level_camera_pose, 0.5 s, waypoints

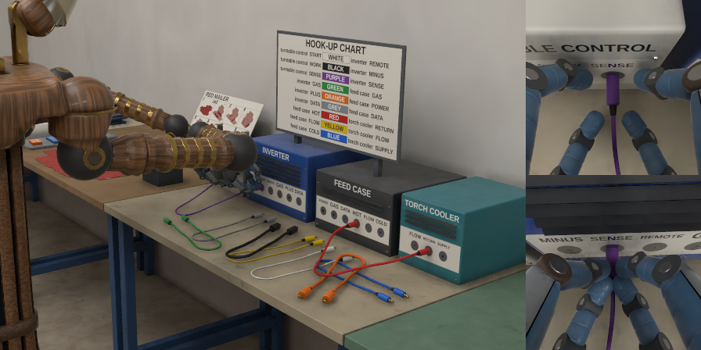R -33 745 2576, 57 72 40, -1 49 -87, 6, tips 0 -18 179, 18 -1 180, 4 7 176, -9 -4 176. L -126 746 2706, 56 72 42, 83 -49 -27, 50, tips 0 42 179, 42 0 179, 0 -28 179, -27 0 179. Base. Camera 821, 0 26 96, 100 -1 0
R492686894557572540499549413006t500500500i500500500m500500500r500500500 L468686926556572542583451473050t500500500i500500500m500500500r500500500 B500500500

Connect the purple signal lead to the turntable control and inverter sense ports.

R492686894557572540499549413032t500479499i511502500m500510501r490500501 L468687926556572542583451473050
